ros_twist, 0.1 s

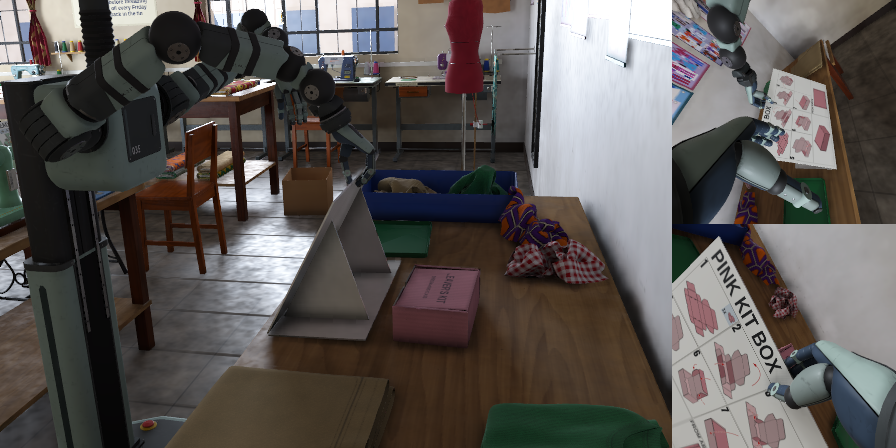R 599 -3 257, -16 -5 -99, 95 26 -17, 8, tips 12 31 104, 17 53 105, 2 49 105, -11 47 101. L 389 231 349, 1 0 -100, -61 79 0, 81, tips 12 11 103, 18 -88 105, 3 -90 106, -11 -90 102. Base. Camera 896 -1311 577, -24 93 -29, 97 24 -4

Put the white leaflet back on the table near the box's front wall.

right_twist: {linear: {x: 0.029, y: 0.006, z: 0.106}, angular: {x: 0.03, y: -0.29, z: -0.21}}
right_gripper: {position: 0.033}
right_thumb: {thumb_x: -0.004, thumb_y: -0.035, thumb_z: 0.002}
right_index: {index_x: -0.001, index_y: 0.054, index_z: -0.008}
right_middle: {middle_x: 0.001, middle_y: 0.026, middle_z: -0.001}
right_ring: {ring_x: 0.000, ring_y: 0.044, ring_z: 0.001}
left_twist: {linear: {x: 0.000, y: 0.000, z: 0.000}, angular: {x: 0.00, y: 0.00, z: 0.00}}
left_gripper: {position: 0.080}
left_thumb: {thumb_x: 0.000, thumb_y: 0.000, thumb_z: 0.000}
left_index: {index_x: 0.000, index_y: 0.000, index_z: 0.000}
left_middle: {middle_x: 0.000, middle_y: 0.000, middle_z: 0.000}
left_ring: {ring_x: 0.000, ring_y: 0.000, ring_z: 0.000}
cmd_vel: {linear: {x: 0.000, y: 0.000}, angular: {z: 0.00}}
